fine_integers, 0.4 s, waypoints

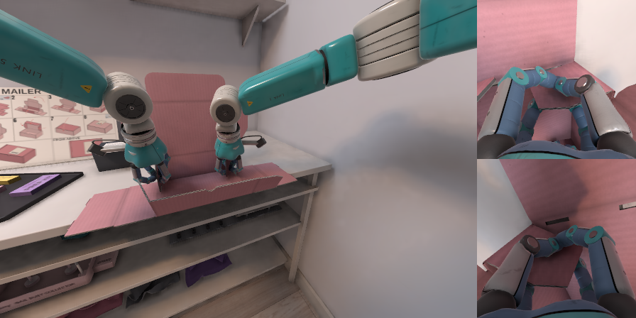R 595 -175 826, 36 -14 -92, -34 90 -27, 5, tips 0 2 119, 9 0 116, 0 20 121, -15 0 117. L 587 36 844, 38 -1 -93, 69 67 27, 4, tips 0 0 120, 8 0 116, 0 -17 119, -14 0 117. Base. Head -21 23. Camera 162 -34 1053, 86 -33 -39, -36 -93 0
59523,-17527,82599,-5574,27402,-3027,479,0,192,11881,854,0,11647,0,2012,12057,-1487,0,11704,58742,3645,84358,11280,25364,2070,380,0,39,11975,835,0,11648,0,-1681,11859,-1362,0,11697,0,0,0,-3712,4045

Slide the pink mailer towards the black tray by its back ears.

59722,-15341,82822,-5700,27386,-2992,0,0,1762,10623,-344,0,10847,0,416,11059,-264,0,11046,59080,5574,84497,11282,25373,2063,0,0,-1633,10702,-229,0,10925,0,-437,11135,-226,0,11116,4,0,-2,-3711,4036
